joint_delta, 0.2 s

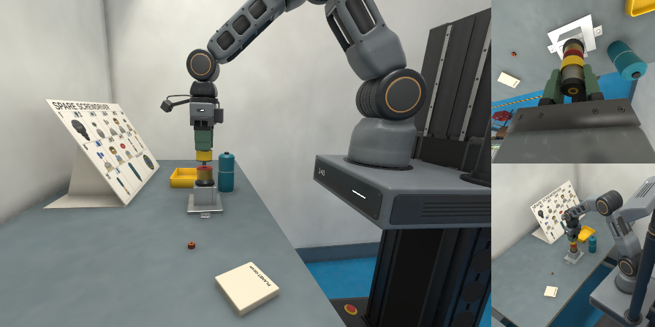R joints 8 29 105 0 47 -3, 505 -64 170, -1 0 -100, -9 -100 0, 34. Torso joints 504. Base. Camera 469 523 259, -12 -97 -23, -99 12 4

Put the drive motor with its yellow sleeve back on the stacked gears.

R501502502499497500466 B500500500
